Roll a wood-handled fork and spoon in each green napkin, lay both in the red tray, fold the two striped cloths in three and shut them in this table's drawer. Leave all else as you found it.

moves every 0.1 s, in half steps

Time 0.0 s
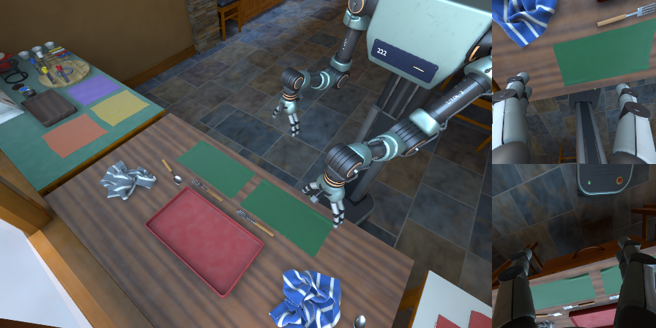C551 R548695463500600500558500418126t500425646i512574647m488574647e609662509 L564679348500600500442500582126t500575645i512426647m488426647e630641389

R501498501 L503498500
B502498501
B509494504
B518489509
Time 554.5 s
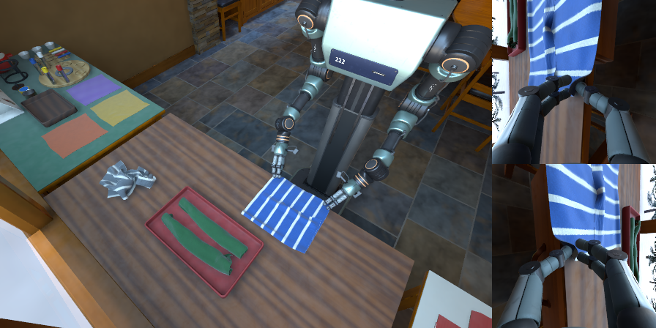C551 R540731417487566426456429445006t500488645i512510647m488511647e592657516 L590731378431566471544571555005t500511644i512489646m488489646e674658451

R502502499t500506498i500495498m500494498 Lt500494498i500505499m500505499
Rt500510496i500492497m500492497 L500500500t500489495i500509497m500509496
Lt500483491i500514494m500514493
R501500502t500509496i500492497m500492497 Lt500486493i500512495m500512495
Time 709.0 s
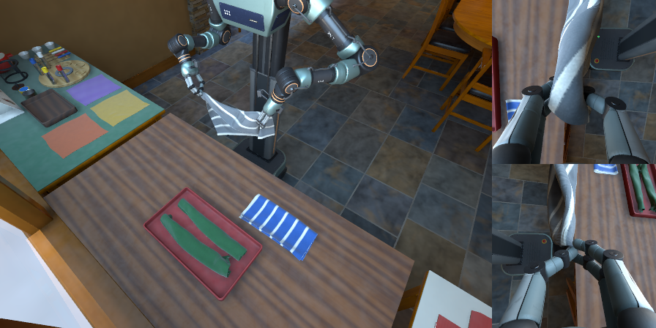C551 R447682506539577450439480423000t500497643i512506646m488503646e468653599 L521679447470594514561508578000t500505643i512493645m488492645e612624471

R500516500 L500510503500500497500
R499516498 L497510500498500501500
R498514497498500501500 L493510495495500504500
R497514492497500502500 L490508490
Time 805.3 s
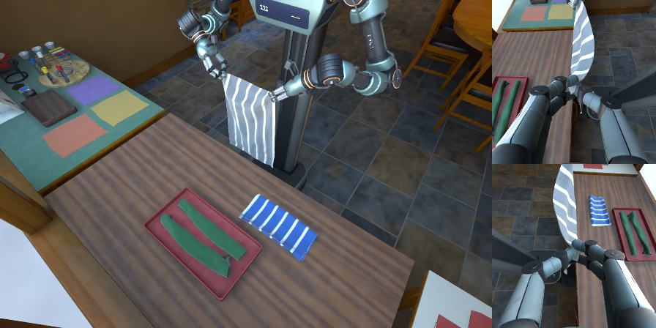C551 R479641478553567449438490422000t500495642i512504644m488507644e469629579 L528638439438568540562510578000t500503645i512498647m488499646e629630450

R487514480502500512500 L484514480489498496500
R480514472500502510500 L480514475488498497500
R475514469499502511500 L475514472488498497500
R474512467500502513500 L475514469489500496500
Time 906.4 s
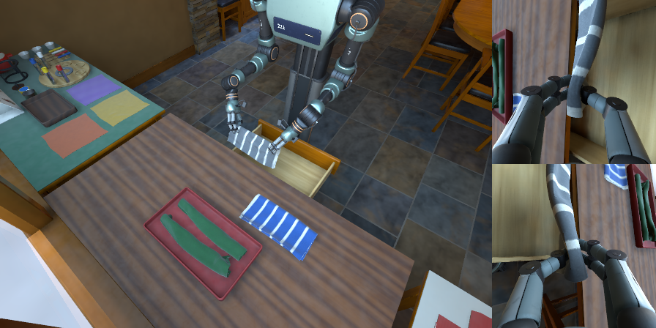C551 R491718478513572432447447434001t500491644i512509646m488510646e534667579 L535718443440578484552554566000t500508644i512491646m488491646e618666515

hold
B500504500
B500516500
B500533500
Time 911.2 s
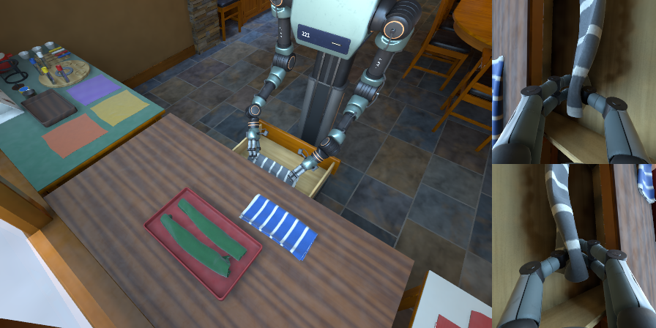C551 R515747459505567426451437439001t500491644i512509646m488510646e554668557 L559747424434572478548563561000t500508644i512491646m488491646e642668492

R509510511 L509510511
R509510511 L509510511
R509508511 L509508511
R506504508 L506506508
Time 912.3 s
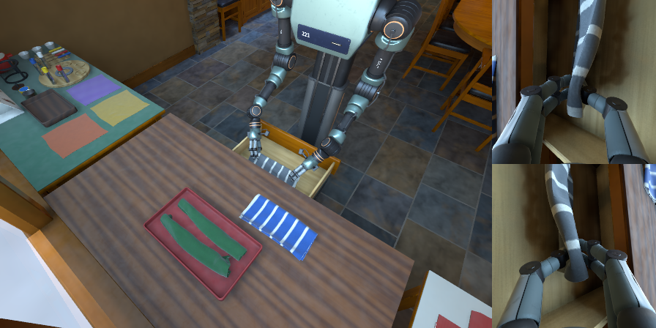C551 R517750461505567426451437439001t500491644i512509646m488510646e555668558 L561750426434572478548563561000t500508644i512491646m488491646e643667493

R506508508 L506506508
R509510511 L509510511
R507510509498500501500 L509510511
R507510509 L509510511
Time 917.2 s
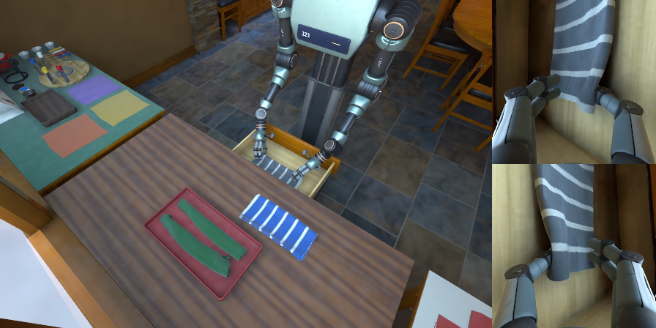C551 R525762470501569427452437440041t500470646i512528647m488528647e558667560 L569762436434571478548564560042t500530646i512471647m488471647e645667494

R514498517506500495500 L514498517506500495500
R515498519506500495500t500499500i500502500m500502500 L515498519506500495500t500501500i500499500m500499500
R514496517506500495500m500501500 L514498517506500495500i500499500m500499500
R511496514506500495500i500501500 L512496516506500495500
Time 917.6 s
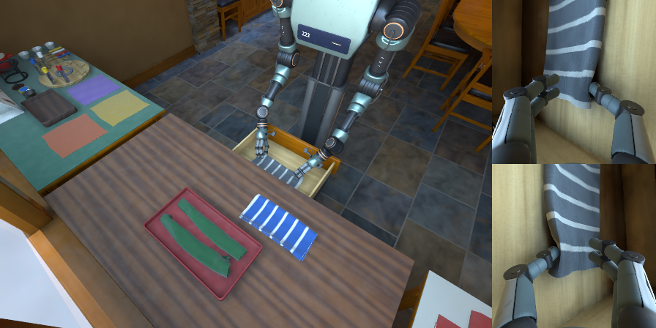C551 R527762473503571430450440437044t500469646i512530647m488530647e560667562 L571762439436574481550560563044t500531646i512470647m488470647e647666497

R509488511505500496500 L506488511505500496500
R505478506502500496500 L505478506505500496500
R502466503502498496500 L502464503505500496500
R501456502505500496500t500501500 L501456502t500499500i500501500
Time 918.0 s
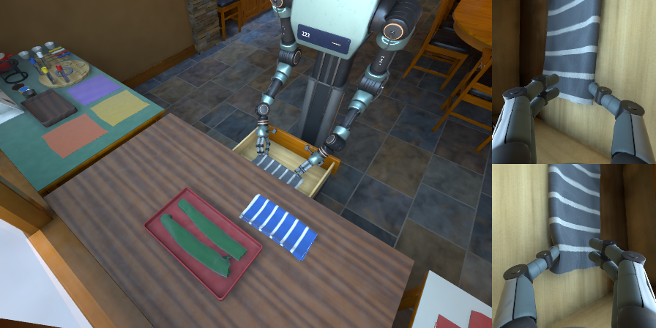C551 R529758475506573432448444435044t500469646i512530647m488530647e562665565 L573758441438577484552555565044t500531646i512470647m488470647e649665500

R496448495505500496500t500505499i500497499m500497499 L495450497505500496500t500496499i500504499m500503499
R493444491506500495500t500504500i500496500m500497500 L491446489506500495500t500497500i500504500m500504500
R482440481506500495500t500504499i500497499 L483438478506500495500t500496499i500503499m500503499
R476434476506500495500t500509498i500492499m500492499 L476434473506500495500t500490498i500507499m500508499
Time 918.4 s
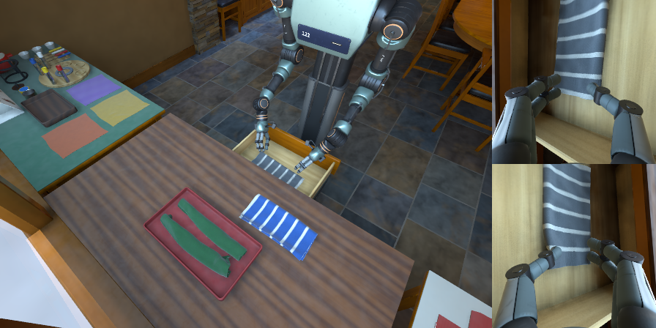C551 R527747474508576436446449433038t500473645i512527646m488528646e565664566 L571747439441580487554551567038t500528645i512473646m488473646e650664502

R471430470506500495500t500503500i500496500m500495500 L470430465506500495500t500498500i500501500m500501500
R467430468506500495500t500504500i500497500 L467430462506500495500t500495499i500504499m500504499
R460428463506500495500t500500502i500499501m500499501 L464430457506500495500t500500502i500501501m500501501
R452426459508500494500t500501500i500499500m500499500 L459428451506502495500t500497501i500503501m500503501
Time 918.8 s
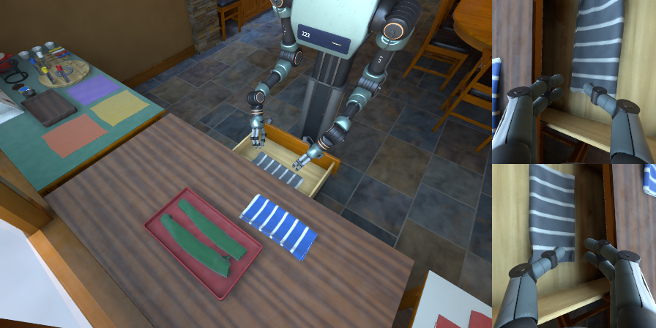C551 R520733467511579439445454431028t500478645i512523646m488523646e562666562 L565732431444582490555546569029t500522644i512477646m488477646e645666498

R441426455508500494500t500508497i500493498m500493498 L455428444508502494500i500503501m500503501
R438432454506500495500t500503500i500496500m500495500 L455430444508500494500t500497500i500505500m500504500
R458454469i500497501 L469452461t500497499i500503499
R485482491t500501500i500499500m500499500 L489482489t500490497i500507498m500507498
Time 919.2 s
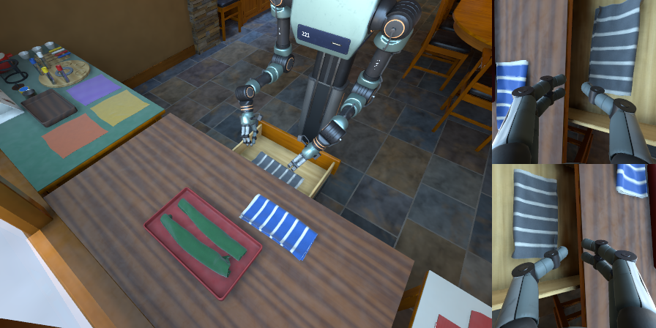C551 R509720458513581443443459429020t500481645i512519646m488518646e551669554 L556720421447585494557541571022t500520645i512481646m488480646e636669487

Rt500511496i500492497m500492497 Lt500498500i500502500m500501500
R505496503500500500500t500502500i500498500m500498500 Lt500495499i500505499m500505499
Rt500505499i500496499m500495499 Lt500505502i500498501m500499501
Rt500493503i500503502m500504502 Lt500504501
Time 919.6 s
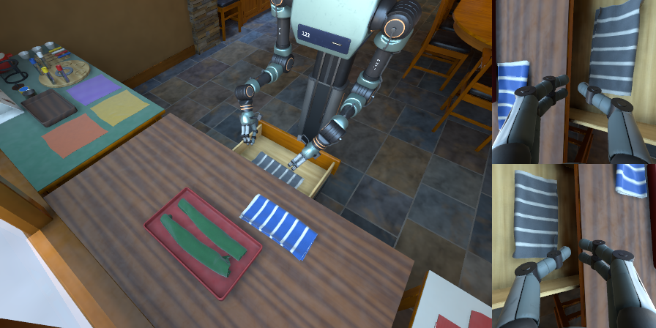C551 R509719459514581443443460429012t500486644i512515645m488514645e551669554 L557719421447585494557541571014t500515644i512485646m488484646e636669488

Rt500495502
hold
B501503500
B504512500
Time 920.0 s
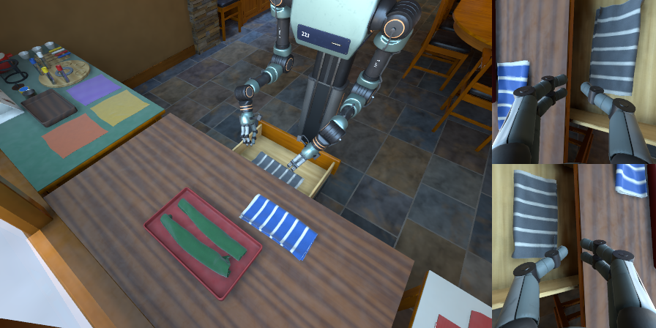C551 R509720458514581443443460429019t500482645i512517646m488517647e551669553 L556719421447585494557541571020t500519645i512482646m488482646e636669487

B509524500
B515538500
L507502489 B519548499
B521556499
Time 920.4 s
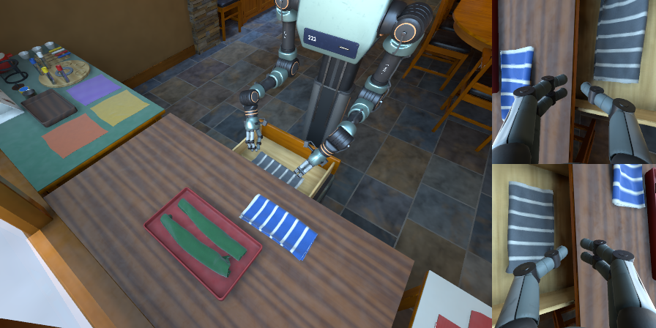C551 R517719446514581443443459429019t500481645i512517646m488518647e559669541 L564719409447585494557541571020t500519645i512482646m488482646e644669474

B523559499
B524562500
B523559500
B520553500
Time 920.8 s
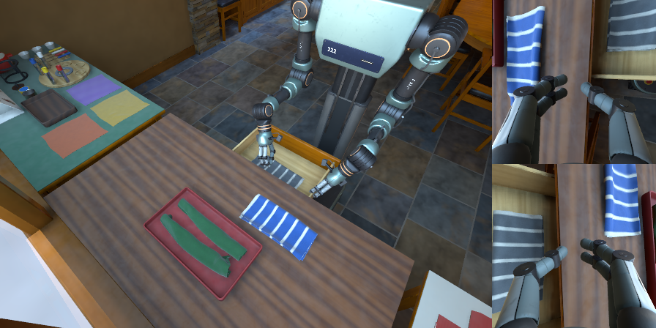C551 R530720423514581443443460429019t500481645i512517646m488518647e572669518 L577720385447585495557541571020t500519645i512482646m488482646e657669452

B518546499
B514536499
B509524500
B503510500
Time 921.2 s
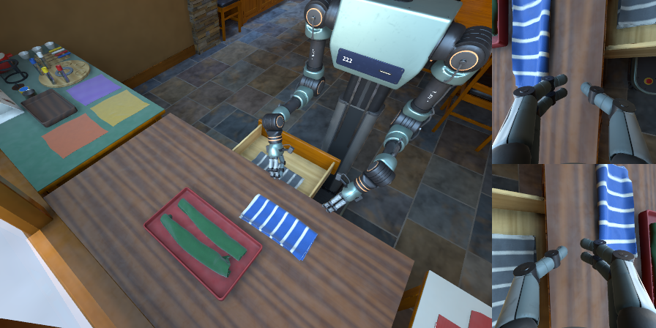C551 R539720409513581443443460429019t500481645i512517646m488518647e581669504 L586720371447584495558541571020t500519645i512482646m488482646e665669437

hold
R496498508
hold
hold
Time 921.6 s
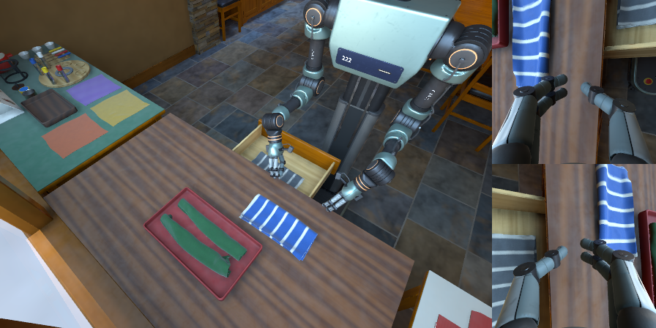C551 R539719409514581443443459429019t500481645i512517646m488518647e581669504 L586719371447585494558541571020t500519645i512482646m488482646e666669437

hold
hold
hold
hold
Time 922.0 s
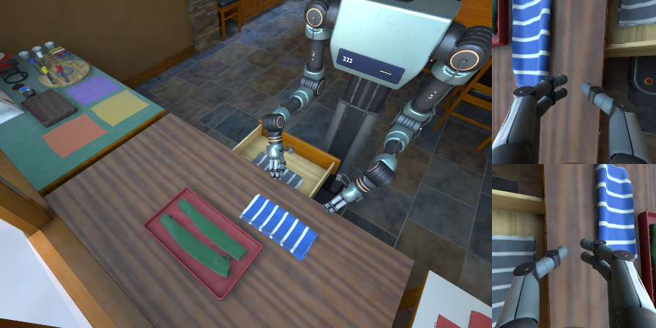C551 R539720408513581443443460429019t500481645i512517646m488518647e581669503 L586719370447585495558541571020t500519645i512482646m488482646e666669436

hold
hold
R474496467504500499500 L468496469505500496500
R446494436510500497500 L435494437509500495500
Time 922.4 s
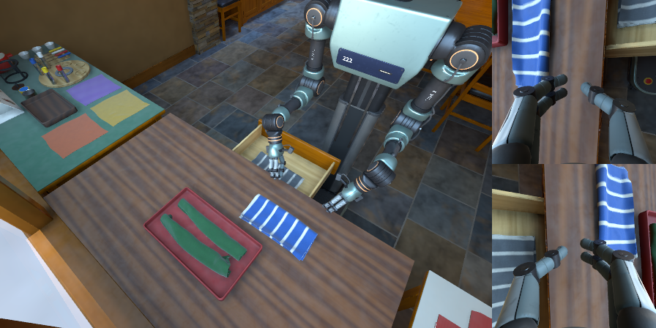C551 R538719407514582444443460428019t500481646i512517646m488518647e579669501 L584719369448585495558540571020t500519645i512482646m488482646e663669434

R430494418513502494500 L418494420511500494500t500499500i500501500
R433498426513502494500 L426500426511500491500
R443496435512502496500 L438496435511500491500
R452494443512500496500 L448494444511498494500
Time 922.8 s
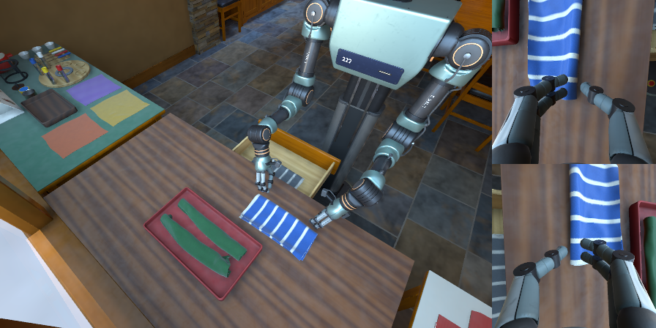C551 R524719391516586451441469426019t500481646i512517646m488518647e564667482 L568719353452588502560530574019t500518645i512483646m488482646e647666414

R460498450 L457498450
R460502450 L460504450
R461512454 L461512452
R464516457 L465516456
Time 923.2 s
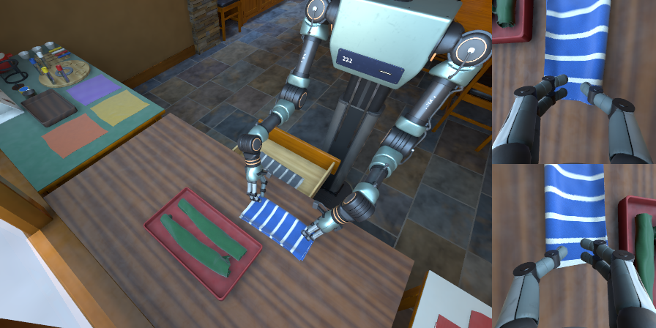C551 R515720380518587454440473425019t500481646i512517646m488518647e553661470 L560720343453588505560528575019t500518645i512483646m488482646e638660401

R475520469 L475520469
R484522480 L485520481
R494524492 L494522492
R500524500 L499524498
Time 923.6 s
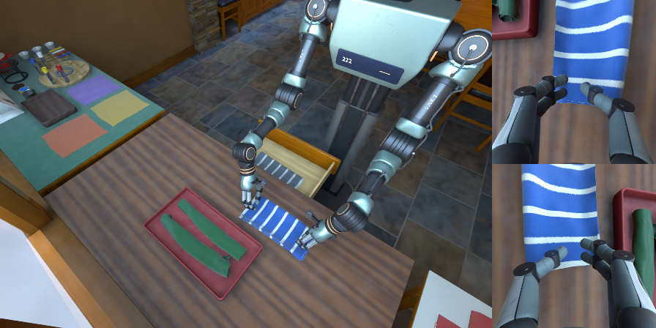C551 R511725375518587454440473425019t500481646i512517646m488518647e548657464 L555725338453588505560528575019t500518645i512483646m488482646e634656394

R502524503 L502524503
R501520502 L501520502
R501516502 L501516502
R501510502 L501512502
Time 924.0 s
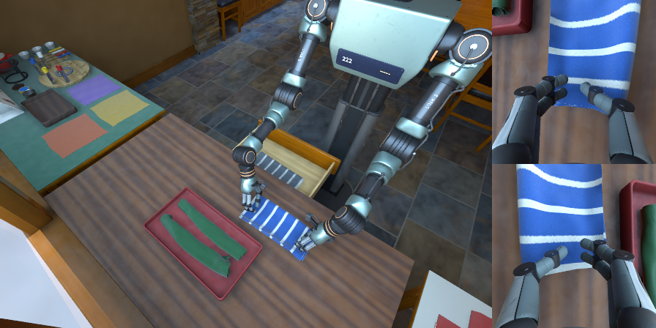C551 R511730375518587454440472425019t500481646i512517646m488518647e547656463 L555730338453588504560528575019t500518645i512483646m488482646e633655393

R501506502 L501508502
R501504502 L501504502
R501504502 L501502502
hold
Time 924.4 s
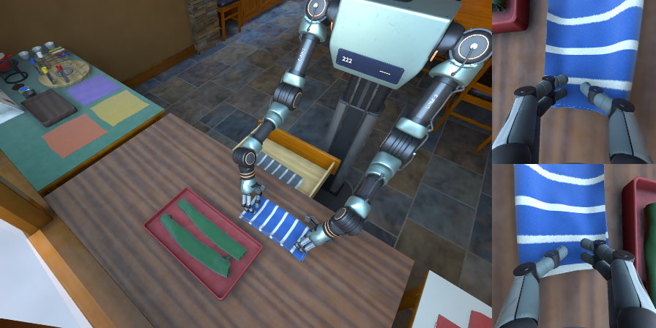C551 R511732375517587454440472425019t500482645i512517646m488518647e546655463 L555732338453588504560528575018t500518645i512483646m488482646e633654392

L501500502
R501502502
L501500502
Lt500501501
hold
R502502503 L502500503
R505502506 L504502505t500502501
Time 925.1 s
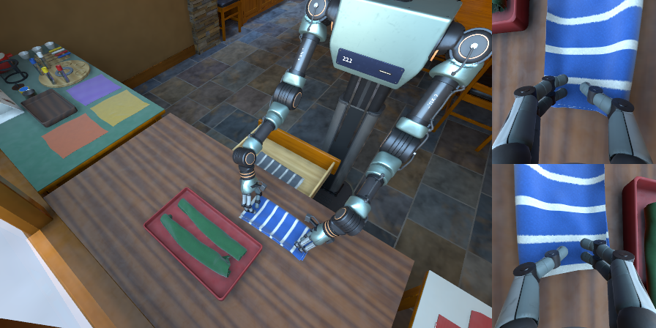C551 R511732375518587454440472425018t500482645i512517646m488518647e546655462 L555732338453588504560528575018t500518645i512483646m488482646e632654392

R508502507 L505502506
R508502507 L506502508
R506502508 L507502509500502497500
R507502509t500496502 L509502511t500504501
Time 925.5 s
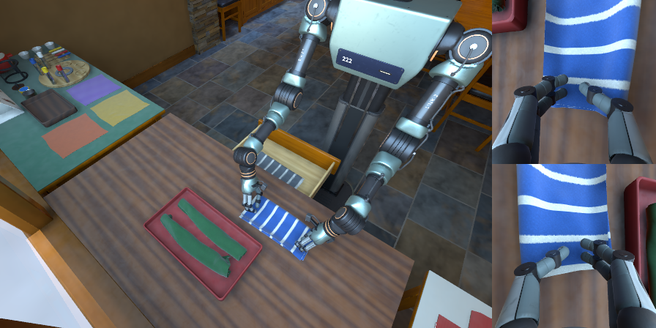C551 R512732376517587454440472425017t500484645i512517646m488518647e547656464 L556732338454589504560528575017t500516645i512483646m488482647e633655393

R509502511 L509502511
R509502511 L509502511
R510502510t500495502 L509502511t500505501
R510502510t500494502 L507502512498500501500t500505501
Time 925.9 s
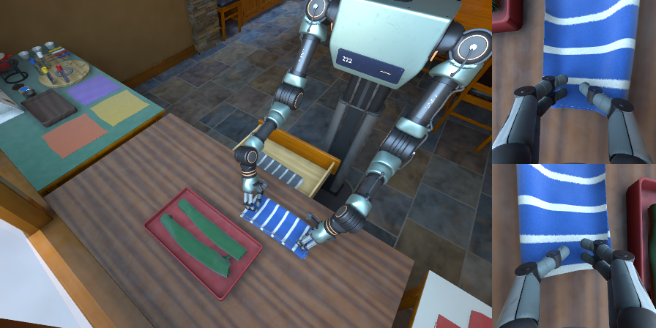C551 R513732377517587454440472425016t500484645i512517646m488518647e549658465 L557732340454589504560527575017t500517645i512483646m488482647e634656395

R512502511500500500500 L507502512t500505501
R510504513t500494502 L507502512t500505501
R510504513t500493502 L509502511t500506502
R510504513500500500500 L510502513
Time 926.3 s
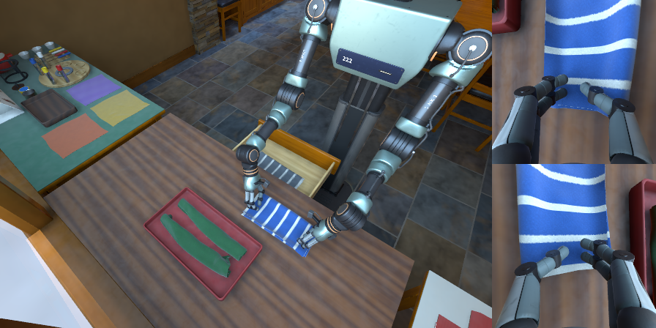C551 R514732379517587453440472425017t500483645i512517646m488518647e550659467 L558732341454588504560528575018t500518645i512483646m488482646e636658397

R510504513 L510502513
R510504513500500500500t500493501 L510504513
R510504513 L508504514
R511504514500500500500t500493501 L508504514498500501500
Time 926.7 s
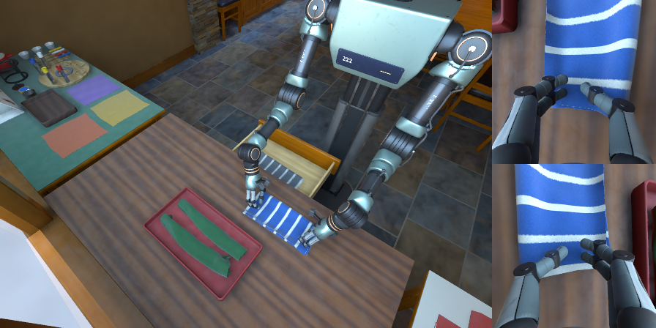C551 R515732380517587453440471425019t500482645i512517646m488518647e552661469 L560732343454588504560529575018t500518645i512483646m488482646e638660399

R511504514t500493502 L510504515t500505502
R511504514498500501500 L511504514
R513504513 L511504514
R513504513t500494502 L511504514t500506502
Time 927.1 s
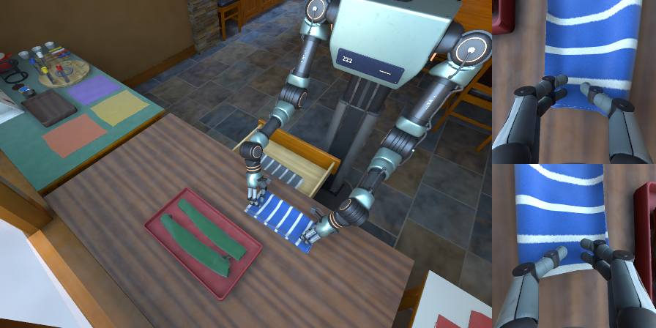C551 R517732382516586452440470426019t500481645i512517646m488518647e555662472 L561732345453588503560530574018t500518645i512483646m488482646e640661402

R511504514 L511504514
R511506514 L511504514500500500500
R511506514t500495502 L511504514
R512504516 L511504517
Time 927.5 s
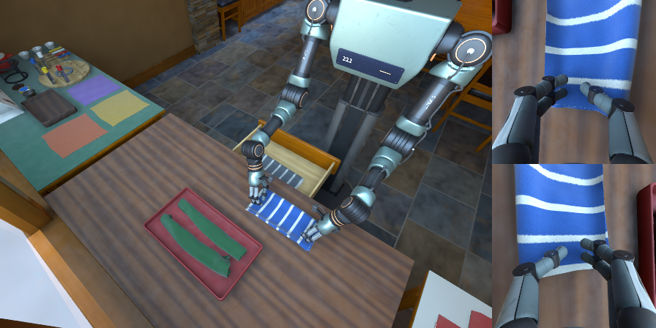C551 R519732384516586452440470426019t500481645i512517646m488518647e556663474 L563732347453588503560530574018t500518645i512483646m488482646e641663404

R512504516500500500500 L511504517500500500500
R512506516 L512504516
R512506516 L512504516t500506502
R512506516 L512504516500500500500
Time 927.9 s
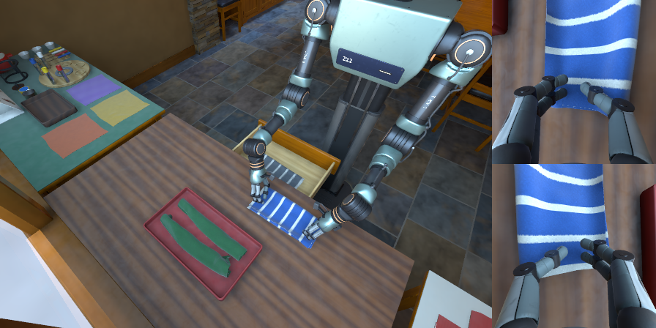C551 R520732387516586452440469426019t500482645i512517646m488518647e558665477 L565732349452588502560530574019t500518646i512483646m488482646e643664407

R512504516501500502500 L512504516
R514504517 L514504517498500501500
R514506517498500501500 L514504517
R514506517 L514504517
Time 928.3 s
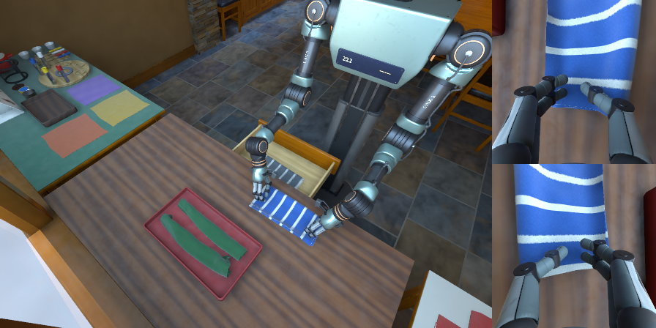C551 R522732389515586451440469426019t500482645i512517646m488518647e561666479 L567732352452588501559532574019t500518646i512483646m488482646e646665411

R514506517 L514504517
R514506517 L512504518
R514506517 L512504518t500506501
R514506517 L514504517500500500500
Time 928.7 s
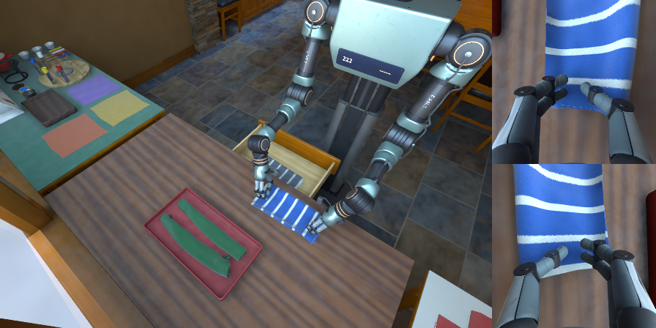C551 R524732391515586451441468426018t500482645i512517646m488518647e563667482 L569732355452588501559531574019t500519646i512483646m488482646e648666414

R515504519 L514504517
R515504519500500500500t500493502 L515504519
R515504519 L515504519
R514504517 L515504519498500501500
